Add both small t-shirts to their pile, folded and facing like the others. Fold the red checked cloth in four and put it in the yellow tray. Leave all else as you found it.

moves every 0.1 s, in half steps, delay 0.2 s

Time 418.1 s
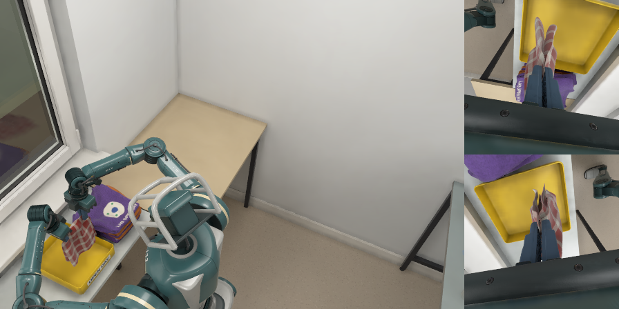C544 R383841502497600494590500457004e448788546 L372841479512597522410501544003e376808395

hold
hold
hold
hold
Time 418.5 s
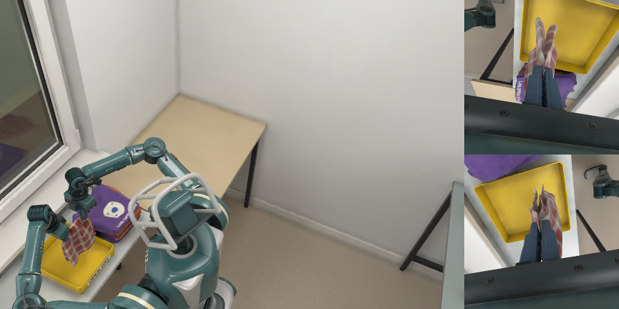C544 R383841502497600494590500457004e448788546 L372841479512597522410501544003e376808395

hold
hold
hold
hold
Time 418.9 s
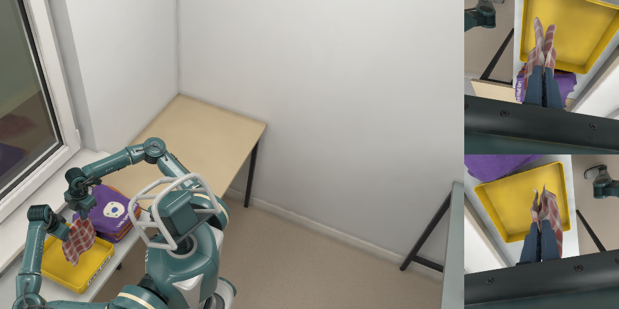C544 R383841502497600494590500457004e448788546 L372841479512597522410501544003e376808395

hold
hold
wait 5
R473506511501500504500 L473506509501500504500
R447514521504500507500 L445514520504500507500
